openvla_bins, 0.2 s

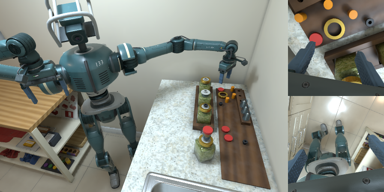R -366 1 661, 11 78 61, -95 26 -16, 110. L 507 -107 1057, 11 78 61, -78 45 -44, 72. Base. Camera 761, -11 -78 -61

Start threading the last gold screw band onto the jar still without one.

128 128 128 128 128 128 255 137 153 146 124 104 110 166 128 128 128
